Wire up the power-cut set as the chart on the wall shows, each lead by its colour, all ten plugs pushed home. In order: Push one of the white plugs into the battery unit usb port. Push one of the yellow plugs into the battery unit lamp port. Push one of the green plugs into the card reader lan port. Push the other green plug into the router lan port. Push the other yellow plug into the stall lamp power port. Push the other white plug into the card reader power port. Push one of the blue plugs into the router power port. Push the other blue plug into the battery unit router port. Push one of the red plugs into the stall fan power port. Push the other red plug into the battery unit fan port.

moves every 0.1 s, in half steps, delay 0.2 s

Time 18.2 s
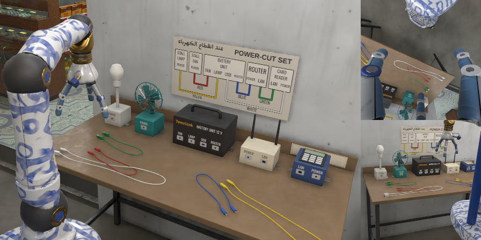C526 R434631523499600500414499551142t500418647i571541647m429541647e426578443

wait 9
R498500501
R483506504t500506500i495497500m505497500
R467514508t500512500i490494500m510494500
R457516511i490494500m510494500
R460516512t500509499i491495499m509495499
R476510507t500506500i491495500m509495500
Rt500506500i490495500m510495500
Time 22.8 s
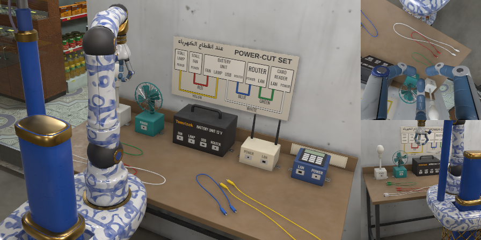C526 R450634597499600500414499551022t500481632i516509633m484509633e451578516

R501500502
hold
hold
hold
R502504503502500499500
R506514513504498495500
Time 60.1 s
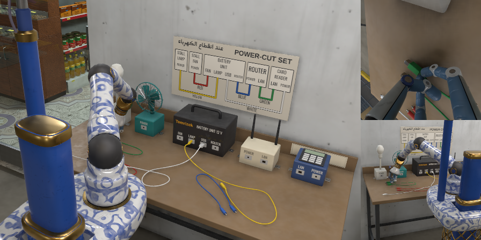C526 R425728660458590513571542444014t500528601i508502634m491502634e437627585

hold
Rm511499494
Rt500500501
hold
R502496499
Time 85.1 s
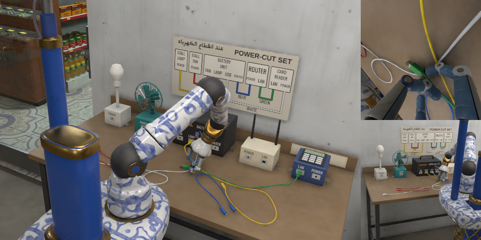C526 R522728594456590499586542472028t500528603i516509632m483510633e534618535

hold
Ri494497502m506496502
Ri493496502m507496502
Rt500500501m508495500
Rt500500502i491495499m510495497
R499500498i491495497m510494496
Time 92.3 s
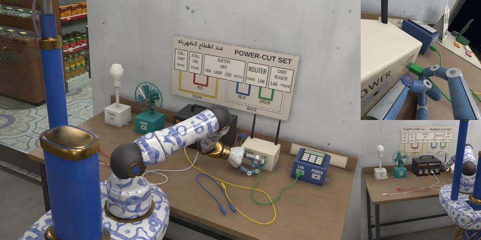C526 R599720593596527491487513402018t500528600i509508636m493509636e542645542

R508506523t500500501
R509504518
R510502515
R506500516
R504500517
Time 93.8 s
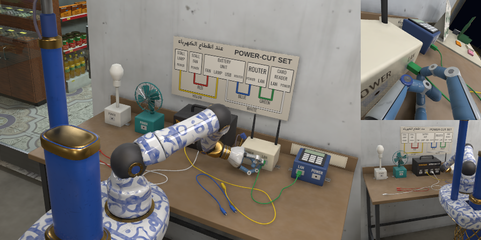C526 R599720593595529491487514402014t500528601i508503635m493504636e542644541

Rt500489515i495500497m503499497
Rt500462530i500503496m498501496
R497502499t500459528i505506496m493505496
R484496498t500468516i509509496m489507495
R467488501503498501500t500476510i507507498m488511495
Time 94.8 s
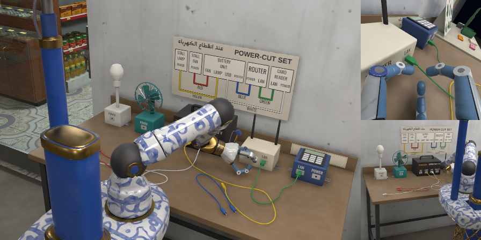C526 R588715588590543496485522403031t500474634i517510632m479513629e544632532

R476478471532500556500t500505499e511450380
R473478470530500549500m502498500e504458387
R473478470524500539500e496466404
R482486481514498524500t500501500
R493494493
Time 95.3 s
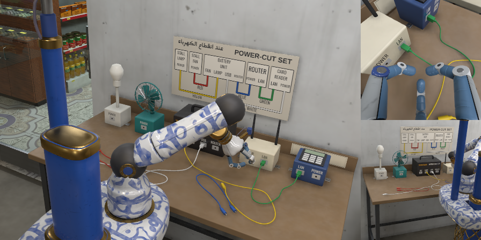C526 R580710581562578513471538412023t500480632i517509633m483510632e545620504

hold
hold
hold
B499506500
B499517500
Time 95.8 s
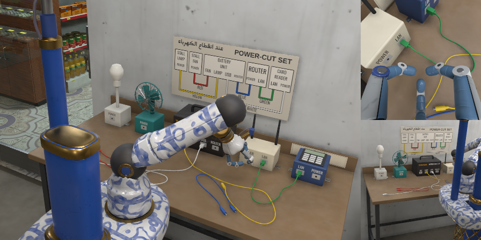C526 R580709580560579514471538412022t500481633i517509633m483510632e545619501

R496498501 B498528500
B497537500
B497543499
B497546499
B497546500
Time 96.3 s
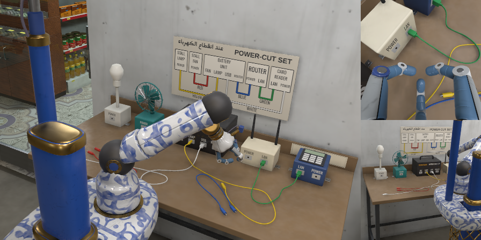C526 R564709588560579514470538412022t500481633i517509633m483510632e531619508

B497543500
B497536500
B498526500
B499514500
hold
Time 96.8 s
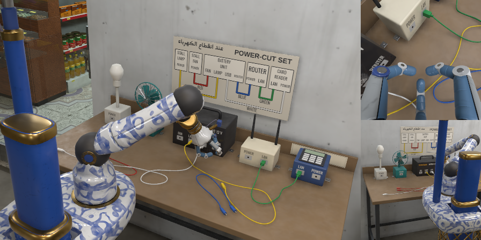C526 R548709596560579514471538412022t500481633i517509633m483510632e513619517

hold
hold
hold
R507500481501498502500
R512500461502494503500
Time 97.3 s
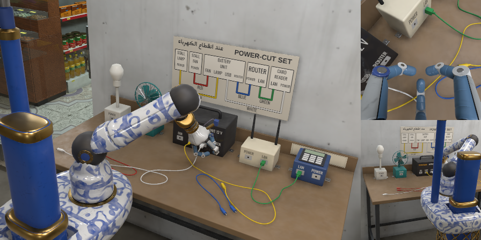C526 R547709597560579514471538412022t500481633i517509633m483509632e512619517

R518498440504482509500
R523498430507472517500
R524500421508460526500e475498372
R523500420508452531500e476518370
R527498425508450531500e486550377
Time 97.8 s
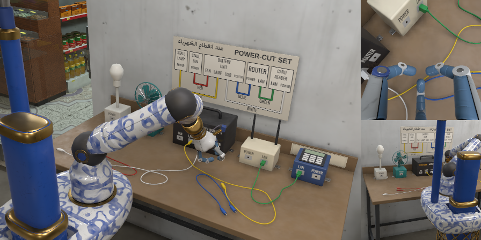C526 R551710582546585527483538409022t500481633i517509633m483509632e508616495

R529498428507450532500e501588389
R528502426502448532500e511612411
R525508426501448533500
R520528436500456529500
R514546452498466523500
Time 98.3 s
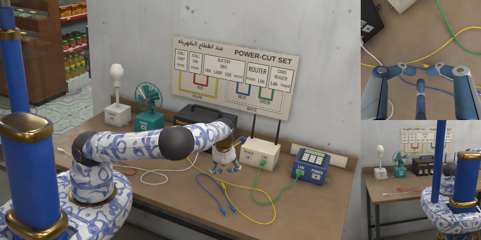C526 R558710560501591542517542411022t500481633i517509633m483509632e508637470

R506554479497480514500
R499550506
R498532511
hold
R500500500
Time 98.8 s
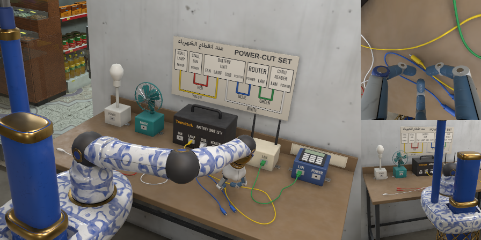C526 R559721557488591541524542413022t500481633i517509633m483509632e512649472

hold
Rt500505503
Rt500509505
Rt500515498
Rt500520489
Rt500520488
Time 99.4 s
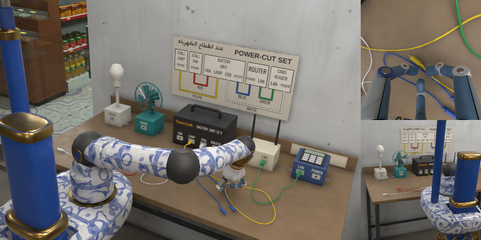C526 R559721557489591541524542413017t500489636i517509633m483509632e512649472

Rt500518486
Rt500517484
Rt500515483
Rt500514483
Rt500510488
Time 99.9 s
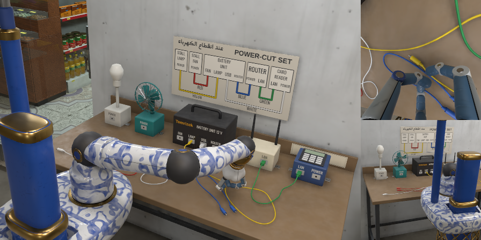C526 R559721557489591541524542413023t500520611i517509633m483509632e512649472

hold
hold
R499512517
R498522533
R497530528t500500501
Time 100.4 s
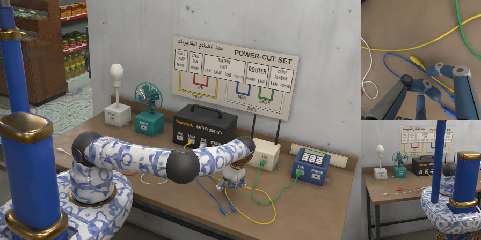C526 R559722558489591541524542413028t500528601i517509633m483509632e513649473

R497530514
R499518506
hold
Rt500500498
hold
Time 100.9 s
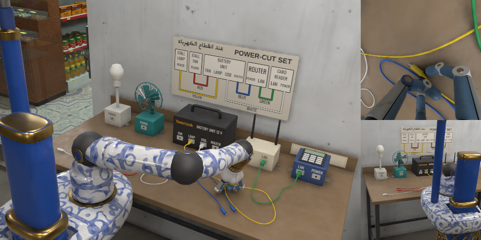C526 R558728562489591541524542413028t500528601i517509633m483509632e515652476

hold
R500500500
R501502497
Rt500500501
hold
Rt500500502
hold
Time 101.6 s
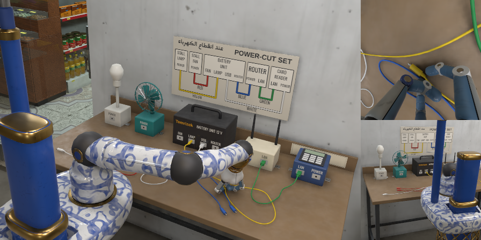C526 R558728562489591541524542413028t500528601i517509633m483509632e515652475

hold
Rt500500498i493496502m507497502
Ri493496501
Ri492496500m508496501
Ri490495497m509495498
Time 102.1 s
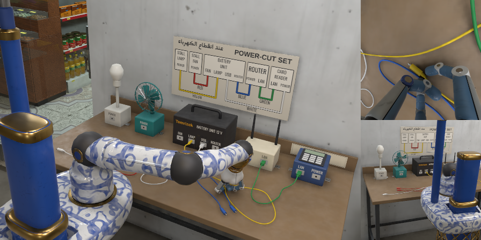C526 R558728562489591541524542413022t500528601i513507634m487507633e515652475

Ri490495496m510495496
Rt500500501i490494496m510495496
Ri489495494m512497494
Rt500500502i489497494
hold
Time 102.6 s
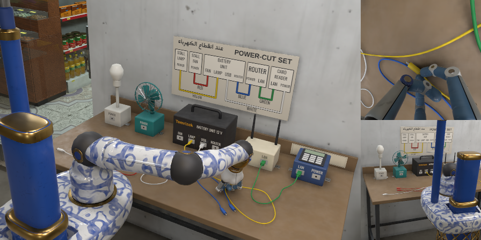C526 R558728562489591541524542413014t500528601i508502635m491501635e515652475

hold
R497480502t500500498
R489460505
R474444512
R458440521
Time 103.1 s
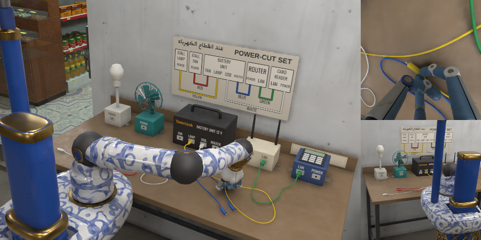C526 R557724562489591541524542413014t500528601i508501635m492501635e514650475

R431450534500502500500
R407464545500504500500
R396480553500506500500
R390488554501508502500e492458513
R388492555501510502500
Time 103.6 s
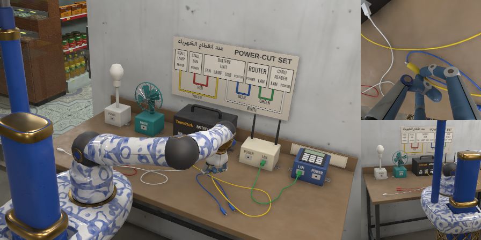C526 R538713572491591540522541412014t500528600i508501635m492501635e510636475

R390494554499510503500
R391496556498512501500
R391496556500514500500
R390496554500516500500
R390494554501518502500e474426594
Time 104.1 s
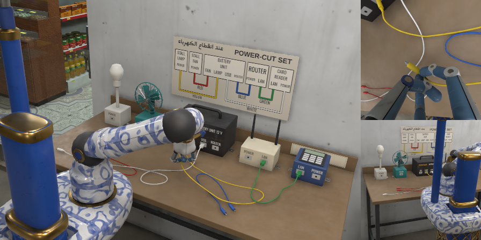C526 R506712588496591540511540409014t500528600i508501635m492501635e508619488

R391494553499518503500e468432603
R391496553498518501500e459438611
R392496555500518500500e454450612
R392494555500520500500e458466607
R392494555498520501500
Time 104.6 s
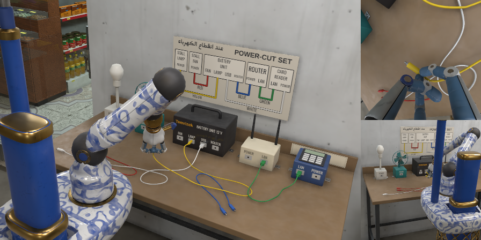C526 R477711602503592539495539408014t500528600i508501635m492501635e498601516

R392496555498520501500
R392494555500520500500
R393494557501518502500e461512600
R397496562499518503500e461524600
R400496567498518501500e452530601
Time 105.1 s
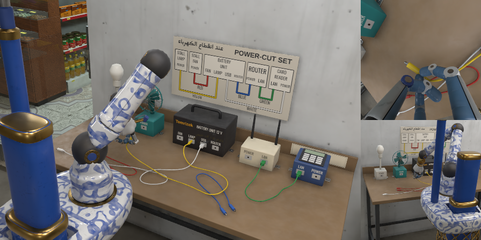C526 R448710617509592537479538410014t500528600i508501635m492501635e487600544

R403496574500516500500e447534598
R409498580500514500500e444540593
R418500590500514500500e442546587
R430500600501512502500e442552579
R442502608501510502500e445558573
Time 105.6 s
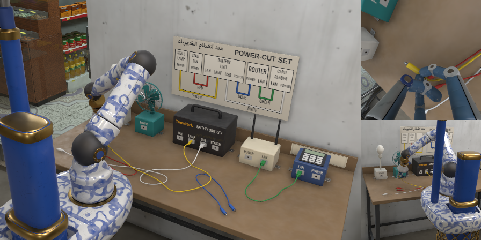C526 R426709635514593534467536413014t500528600i508501635m492501635e473610570

R454504612503510501500e443562567
R466512614503508501500e443568562
R476520612503504501500e446574555
R495534597
R512542579504500499500
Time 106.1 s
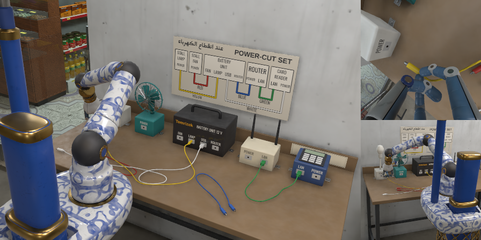C526 R414712664515594531459535415014t500528600i508501635m492501635e458628588

R520538556
R520530537
R513516520
hold
hold
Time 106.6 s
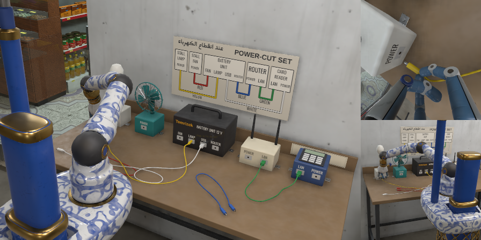C526 R417721677516593532459536416014t500528600i508501635m492501635e452640593

hold
hold
hold
R508498504496502501500
R513498508492504503500
R513498508491504504500
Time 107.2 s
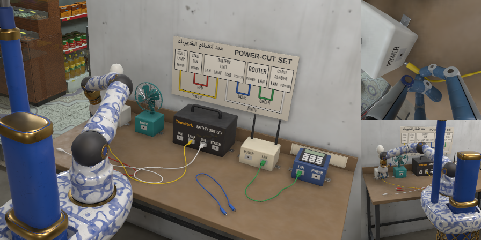C526 R417721678516593533459536416014t500528600i508501635m492501635e453640593

R513496508493502504500
R509496503495502503500
hold
R500500500
hold
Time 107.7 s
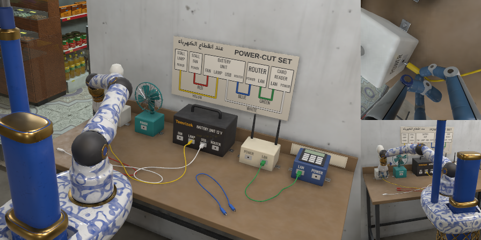C526 R420720679514596526456529415014t500528600i508501635m492501635e452643594

hold
R500500500500498500500
R501500502498498501500
R501500504498498501500
R502498506
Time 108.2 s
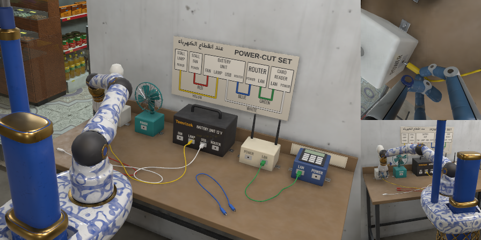C526 R420721679513596526457529414014t500528600i508501635m492501635e452643594

R503498505
R503500505
R503500505
R503500505
R503500505
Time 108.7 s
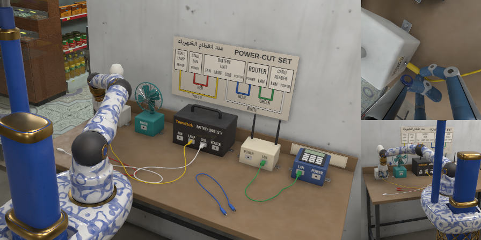C526 R421721681513596525457528414014t500528600i508502635m492502635e451644595

hold
hold
R504498507503500498500
R505498511508500497500
R506496513511500495500
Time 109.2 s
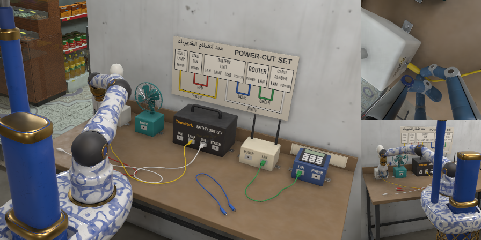C526 R421721681513596526457529414014t500528600i508503635m492503635e451644595

R506496513511500495500
R509496513509500496500
R511496517508500497500t500500502
R512496518
R511498517i489491492
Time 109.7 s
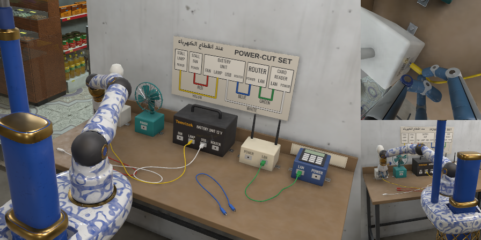C526 R422720683516593533458537417018t500528600i508508636m492507636e452642594

R509498513t500500499
R508498512t500500497i489490491m511491491
R505500504t500500498i489490491m511492491
R499504496
R498506489
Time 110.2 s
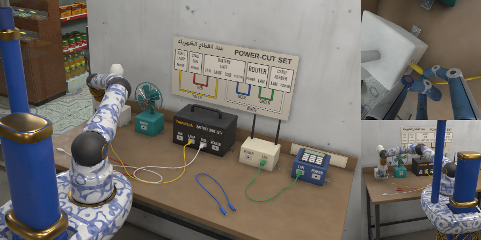C526 R422719684516593534458537417019t500528600i509509637m492509637e451642594

R497504488
R497502492t500500502
Ri490498493m512499493
Rt500500502
Rm511501493
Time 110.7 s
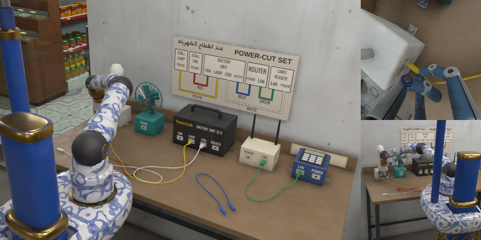C526 R421720682517592534458538417014t500528601i508501635m492501635e453641594

Rt500489515i496501498m504501498
Rt500462530i501505497m499505497
R499496496t500458528i506509497m494509497
R495480489t500468515i510511496m490511496
R489464481500498500500t500482507i506507498m493508498
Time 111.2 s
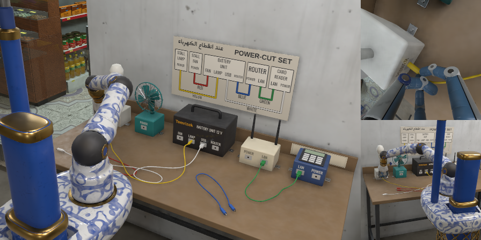C526 R421720682517593534458538417001t500503624i511504634m489504634e453641594

R480458463t500490502i504502500m496502500
R473458441499492498500i501499502m499499502
R473464420499478498500t500496501
R477476405500464500500
R491488400500452500500e570446451
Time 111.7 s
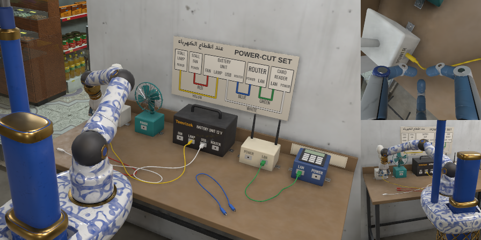C526 R416710670515592536466539415023t500481632i517510633m483510633e457628588

R504494406498444501500
R512498413498440501500
R514500416498438501500
R514500421498436501500
R516500422498436501500
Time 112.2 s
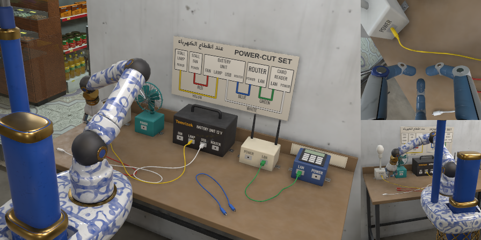C526 R416708648498591541506541409023t500480632i517510633m483510633e476616574

R519500420498438501500e578508443
R519502417499440503500e578520441
R521506412499440503500e577526439
R518512408499444503500e569528442
R510530421499458503500e551530461
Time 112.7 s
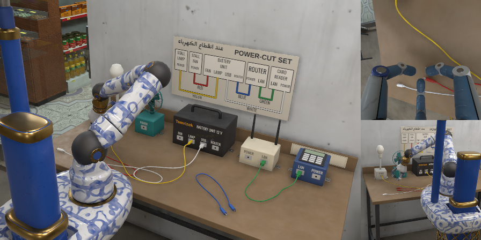C526 R420709624475591533557541429023t500480632i517510633m483510633e495617558

R501548444499472503500e530534487
R492554474498484501500e510532515
R488548496e497528531
R491530504
hold
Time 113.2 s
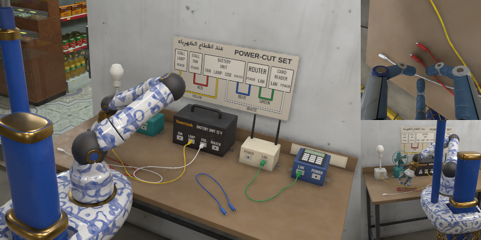C526 R420720612467591526572542444023t500480632i517510633m483510633e502624556

R500500500
hold
hold
hold
Rt500508507
Rt500512503
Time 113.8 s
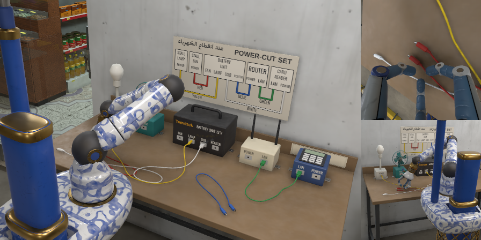C526 R420721612467591526571542444023t500480632i517510633m483510633e501625558

Rt500518493
Rt500520489
Rt500519487
Rt500518486
Rt500516484
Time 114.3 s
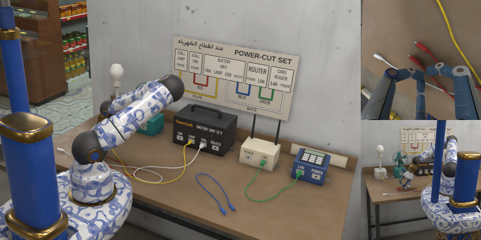C526 R420721612467591526571542444013t500504627i517510633m483510633e501625558

Rt500515483
Rt500513484
hold
hold
R487510513500498500500
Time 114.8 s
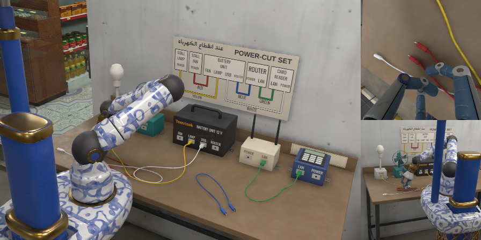C526 R420721612467591526571542444028t500527603i517510633m483510633e501625558

R476524526500496500500
R477532523
R488530511t500500501
R495518503
hold
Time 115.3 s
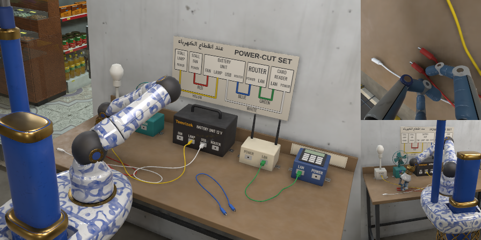C526 R416728616466591525572542445029t500528602i517510633m483510633e498630565

hold
Rt500500498
hold
Rt500500498
R500502500
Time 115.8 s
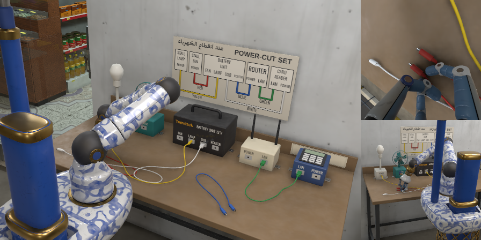C526 R415728616467591526572542445028t500528601i517510633m483510633e498630565

hold
R500502500t500500501
hold
Rt500500502
hold
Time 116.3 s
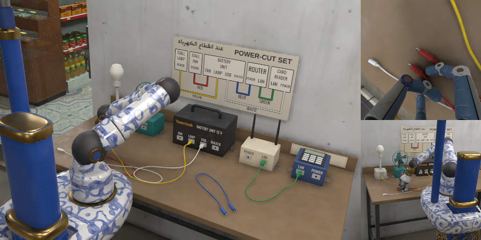C526 R415728616467591526572542445029t500528601i517510633m483510633e498630565

Ri493496502m507496502
Rt500500498i493496501m507496501
Ri492496500m508495500
Ri490495497m510495497
Ri490495496m510494496
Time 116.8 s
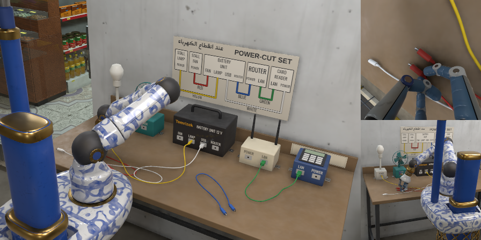C526 R415728616467591526572542445019t500528600i511506634m489506634e498630565

Ri490494495m510495495
Rt500500501i489495494m511496494
Ri489497494
Rt500500502
Ri489499494m511499494
